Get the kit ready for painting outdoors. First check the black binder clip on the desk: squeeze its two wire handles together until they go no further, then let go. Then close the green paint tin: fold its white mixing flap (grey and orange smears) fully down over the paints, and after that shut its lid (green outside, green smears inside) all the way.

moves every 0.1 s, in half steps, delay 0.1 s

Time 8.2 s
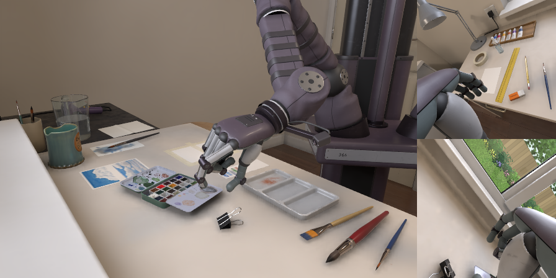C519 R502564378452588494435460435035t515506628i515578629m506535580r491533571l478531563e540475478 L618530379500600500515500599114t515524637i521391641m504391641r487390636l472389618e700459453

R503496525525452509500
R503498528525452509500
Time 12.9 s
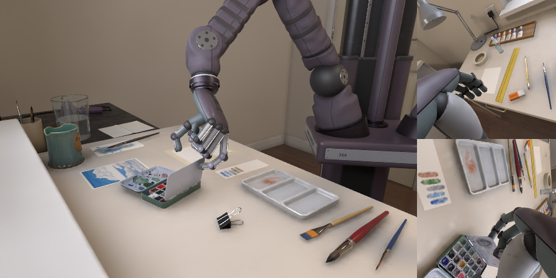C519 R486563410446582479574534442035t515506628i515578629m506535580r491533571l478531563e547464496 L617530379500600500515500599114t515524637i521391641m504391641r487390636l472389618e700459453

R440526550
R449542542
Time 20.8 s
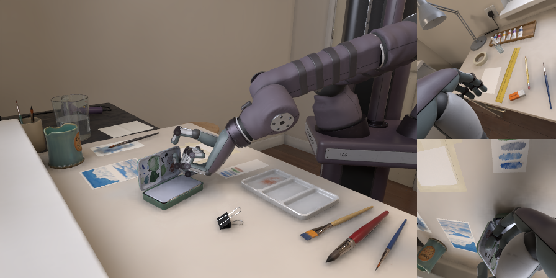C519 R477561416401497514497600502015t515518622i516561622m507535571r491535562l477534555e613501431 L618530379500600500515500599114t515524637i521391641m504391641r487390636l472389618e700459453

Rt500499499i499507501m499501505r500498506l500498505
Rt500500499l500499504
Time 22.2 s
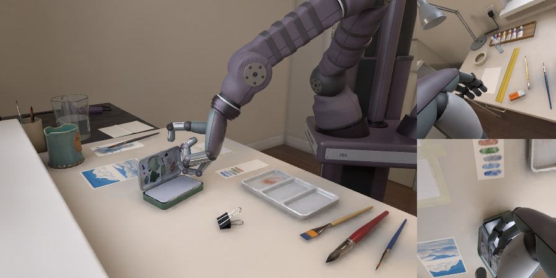C519 R477562417408537509533591474024t515514622i515573623m506535580r491532570l477532562e593474448 L618530379500600500515500599114t515524637i521391641m504391641r487390636l472389618e700459453

R494500506465500456500
R494504506467500457500i500499500
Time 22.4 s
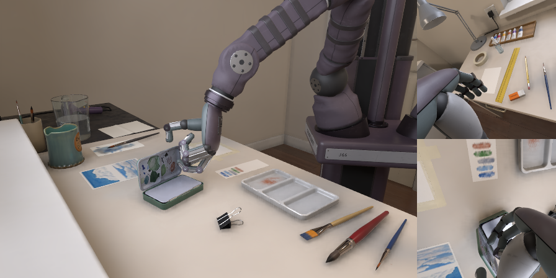C519 R477563417413548506544583466023t515514622i515570623m506535580r491532570l477532562e586468454 L618530379500600500515500599114t515524637i521391641m504391641r487390636l472389618e700459453

R497508506467500457500
R500508503464500457500
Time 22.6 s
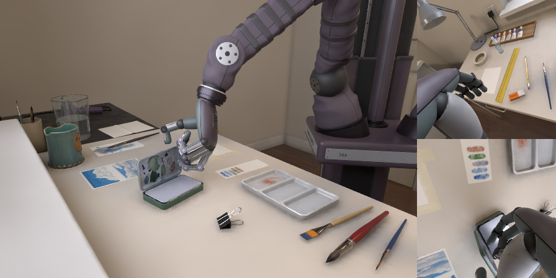C519 R476564417419558501553574459023t515515622i515569623m506535580r491532570l477532562e579465460 L618530379500600500515500599114t515524637i521391641m504391641r487390636l472389618e700459453

R503508500464500457500e416490566
R507506496464500457500e422496560
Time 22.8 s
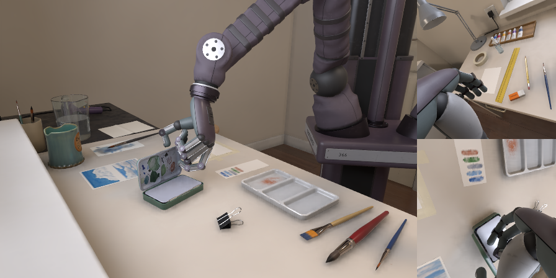C519 R477566417426567496560564452022t515515622i515569623m506535580r491532570l477532562e572464465 L617530379500600500515500599114t515524637i521391641m504391641r487390636l472389618e700459453

R514500492465500459500
R520496486465500459500
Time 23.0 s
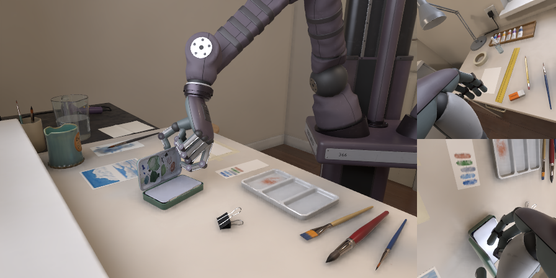C519 R477567416434574489567552447022t515515622i515569623m506535580r491532570l477532562e566463470 L617530379500600500515500599114t515524637i521391641m504391641r487390636l472389618e700459453

R527492482465500459500
R531492478465498456500
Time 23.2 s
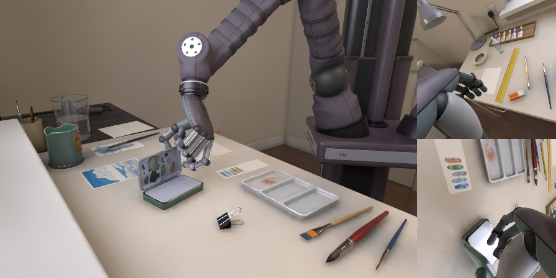C519 R479567415442580482572539443023t515515622i515569623m506535580r491532570l477532562e562463473 L617530379500600500515500599114t515524637i521391641m504391641r487390636l472389618e700459453

R537494472465498456500
R541500471465500456500
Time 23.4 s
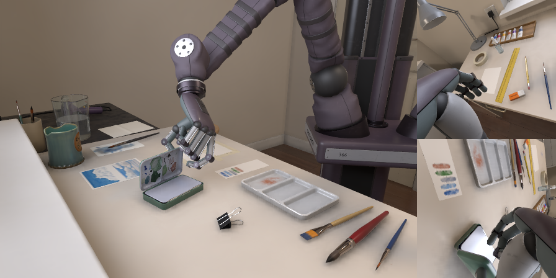C519 R482567413452584475576525440023t515514622i515569623m506535580r491532570l477532562e559464475 L618530379500600500515500599114t515524637i521391641m504391641r487390636l472389618e700459453

R546512467465500459500
R544524465466500460500
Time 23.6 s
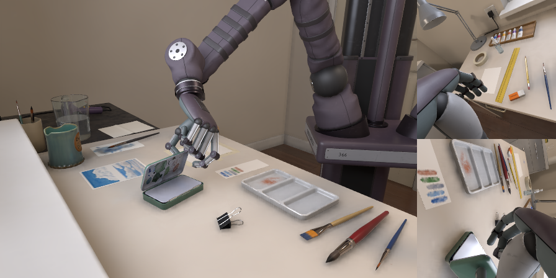C519 R486567410462586467578511438023t515514622i515569623m506535580r491532570l477532562e556465475 L617530379500600500515500599114t515524637i521391641m504391641r487390636l472389618e700459453

R534534464473500467500
R523538466479500476500
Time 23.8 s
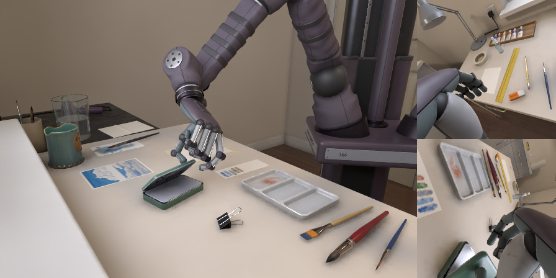C519 R490569407471587460578497438023t515514622i515569623m506535580r491532570l477532562e553467474 L618530379500600500515500599114t515524637i521391641m504391641r487390636l472389618e700459453

R513538476
R507534487
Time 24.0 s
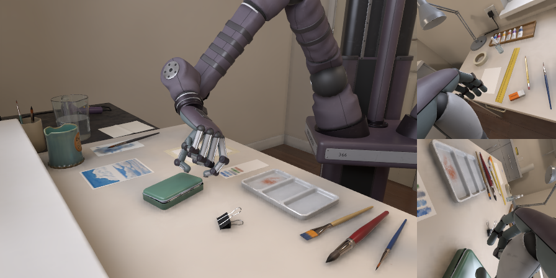C519 R492573404477586455578489438023t515514622i515569623m506535580r491532570l477532562e551470471 L617530379500600500515500599114t515524637i521391641m504391641r487390636l472389618e700459453

R506530494
R503524500
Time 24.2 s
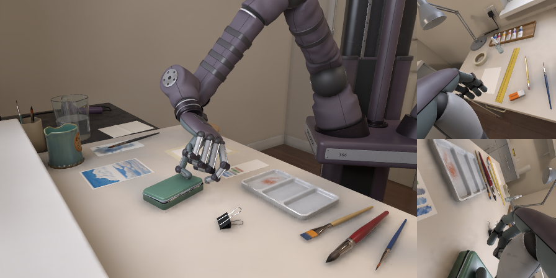C519 R492575403478586454578487439022t515515621i515569623m506535580r491532570l477532562e550473469 L617530379500600500515500599114t515524637i521391641m504391641r487390636l472389618e700459453

R503520500
hold
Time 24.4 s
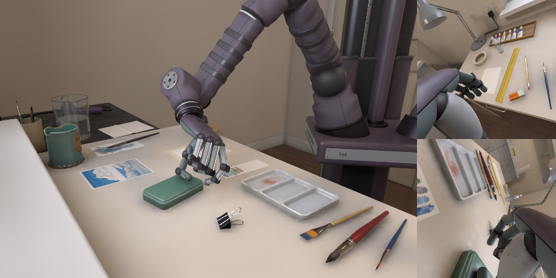C519 R492576403478586453578487438021t513516621i515569623m506535580r491532570l477532562e549473469 L618530380500600500515500599114t515524637i521391641m504391641r487390636l472389618e700459453

Rt503498501
Rt504497501
hold
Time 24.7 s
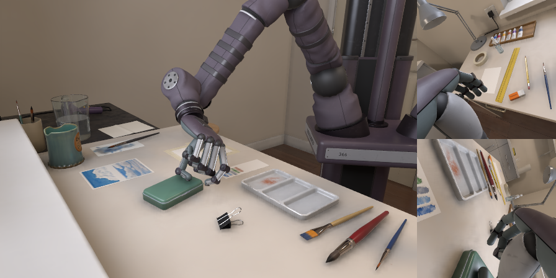C519 R492576403477586453578487438021t512516621i515569623m506535580r491532570l477532562e549473468 L618530380500600500515500599114t515524637i521391641m504391641r487390636l472389618e700459452

Rt505497502
R501512499t505496502
R501498499t506496502
R503480500t505492502i500506502
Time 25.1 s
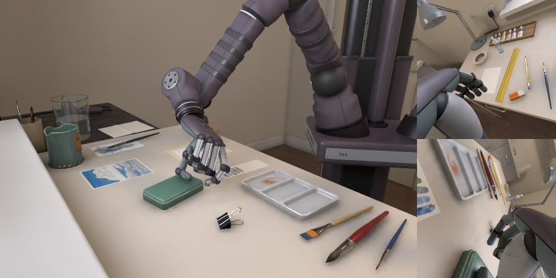C519 R492576403477586454578487438021t513516621i515569623m506535580r491532570l477532562e549473468 L618530379500600500515500599114t515524637i521391641m504391641r487390636l472389618e700459452

R506450509504500504500t507482513i501513516
R507420521510500510500t506470517i500528517
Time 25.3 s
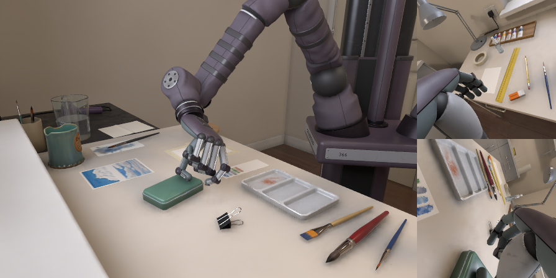C519 R492575402478586454578487438024t515514622i515571623m506535580r491532570l477532562e550473469 L618530379500600500515500599114t515524637i521391641m504391641r487390636l472389618e700459452

R514400545514500517500t503461509i500529511
R519396565517500520500t499474501i500523503
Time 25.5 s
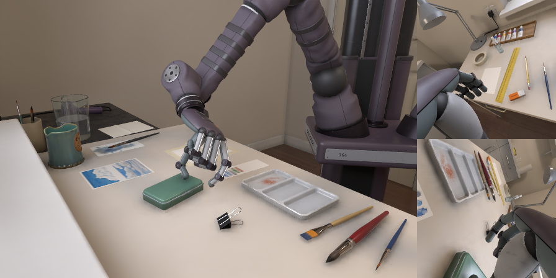C519 R492571403476586455578490438048t520497635i515586638m506535580r491532570l477532562e551470472 L617530379500600500515500599114t515524637i521391641m504391641r487390636l472389618e700459453

R526402587518500524500t496491499
R529412598520500526500t496501501i500504500
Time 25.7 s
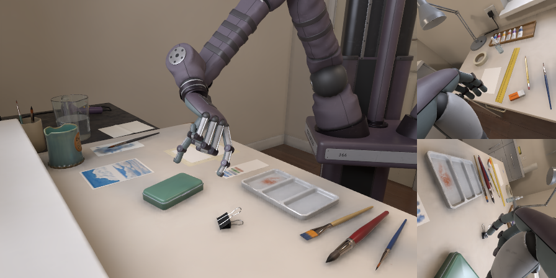C519 R493563407472587459578497438081t520474636i515605641m506535580r491532570l477532562e555464480 L617530379500600500515500599114t515524637i521391641m504391641r487390636l472389618e700459453

R527432596521500527500t497503501
R523450584522500526500
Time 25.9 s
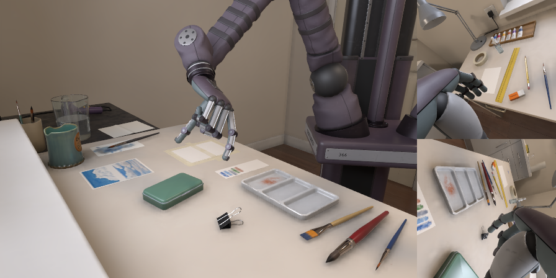C519 R495556414466586463578505438083t517474637i515609641m506535580r491532570l477532562e558458492 L617530379500600500515500599114t515524637i521391641m504391641r487390636l472389618e700459453

R516470557517500520500
hold
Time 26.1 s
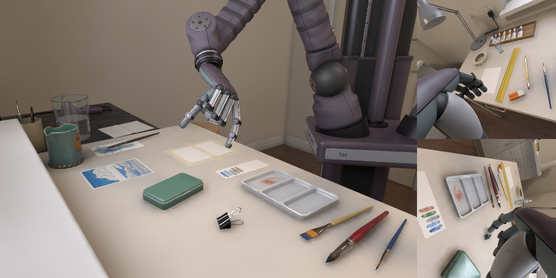C519 R497551422460586468578514439082t515475637i515609641m506535580r491532570l477532562e558456507 L618530380500600500515500599114t515524637i521391641m504391641r487390636l472389618e700459453

hold
R503496506
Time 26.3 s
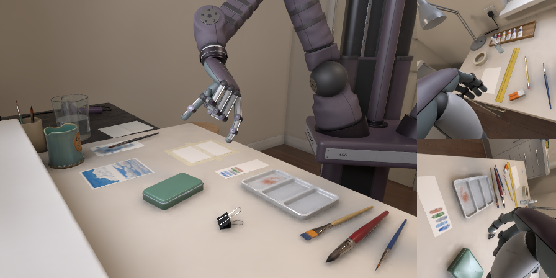C519 R497550425456585471577520439082t515475637i515609641m506535580r491532570l477532562e558456514 L617530379500600500515500599114t515524637i521391641m504391641r487390636l472389618e700459452

R501498504501500501500
L503498503
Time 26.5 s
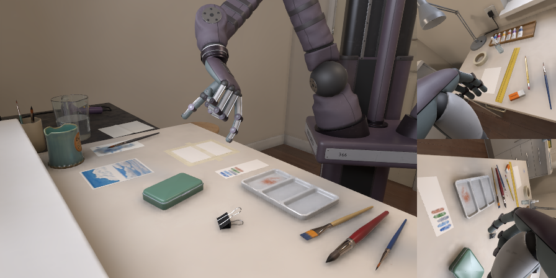C519 R497550426455585472577521439082t515475637i515609641m506535580r491532570l477532562e557457515 L617530379500600500515500599114t515524637i521391641m504391641r487390636l472389618e700459452

hold
hold
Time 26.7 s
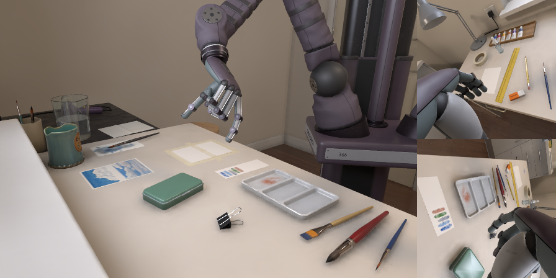C519 R497550426455585472577521439082t515475637i515609641m506535580r491532570l477532562e557457515 L617530379500600500515500599114t515524637i521391641m504391641r487390636l472389618e700459453

hold
hold
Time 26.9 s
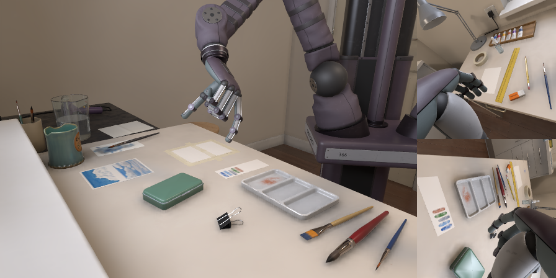C519 R497550426455585472577521439082t515475637i515609641m506535580r491532570l477532562e557457515 L618530379500600500515500599114t515524637i521391641m504391641r487390636l472389618e700459453

hold
hold
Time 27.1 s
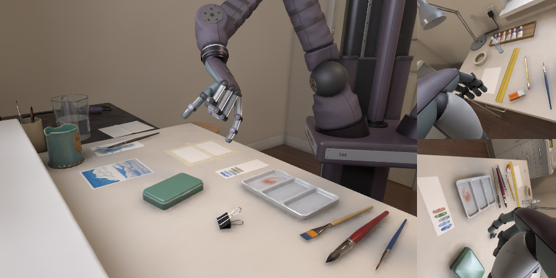C519 R497550426455585472577521439082t515475637i515609641m506535580r491532570l477532562e557457515 L618530379500600500515500599114t515524637i521391641m504391641r487390636l472389618e700459453

hold
hold
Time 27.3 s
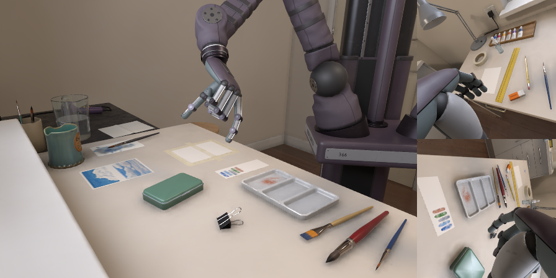C519 R497550426455585472577521439082t515475637i515609641m506535580r491532570l477532562e557457515 L618530379500600500515500599114t515524637i521391641m504391641r487390636l472389618e700459453

hold
hold
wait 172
done
